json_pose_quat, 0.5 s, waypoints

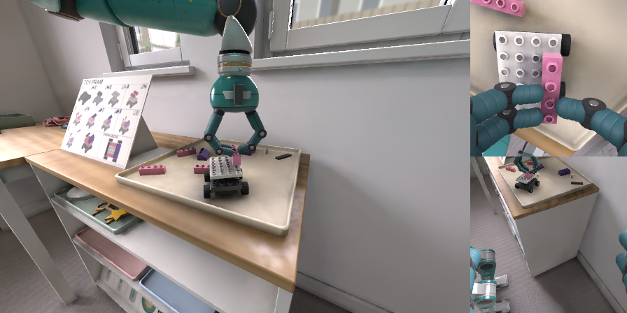R 364 -303 294, 22 82 -52, 97 -23 5, 126, tips 0 -75 146, 12 74 147, -12 74 147. L 415 249 92, 0 0 -100, 73 -68 0, 9, tips 0 15 130, 12 -12 131, -12 -12 131. Base. Head 38 22. Camera 172 57 211, 73 57 -37, 62 -79 0
{"right": {"position": [0.364, -0.303, 0.294], "rotation": [0.287, -0.678, -0.549, -0.396], "gripper": 0.126, "thumb": [0.000, -0.075, 0.146], "index": [0.012, 0.074, 0.147], "middle": [-0.012, 0.074, 0.147]}, "left": {"position": [0.415, 0.249, 0.092], "rotation": [0.001, -0.917, -0.399, -0.001], "gripper": 0.009, "thumb": [0.000, 0.015, 0.130], "index": [0.012, -0.012, 0.131], "middle": [-0.012, -0.012, 0.131]}, "base": [0.000, 0.000, 0.000], "head": [0.664, 0.384]}

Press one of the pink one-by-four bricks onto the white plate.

{"left": {"position": [0.416, 0.248, 0.083], "gripper": 0.000, "thumb": [0.000, 0.003, 0.123], "index": [0.012, -0.003, 0.126], "middle": [-0.012, -0.003, 0.126]}}
